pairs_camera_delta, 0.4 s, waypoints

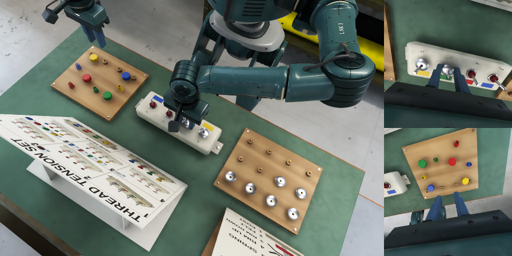R -280 -258 736, -3 43 90, -85 -48 20, 30. L -17 -18 727, -2 43 90, -85 -48 21, 29. Base. Camera 706, 3 -44 -90

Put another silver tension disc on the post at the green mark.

R: position x=+0 y=+0 z=+0 | L: position x=+1 y=+0 z=+1 rotation rx=+0.1 ry=+0.0 rz=+0.0 grip=+13 | base forward=+0 left=+0 turn_left=+0.0
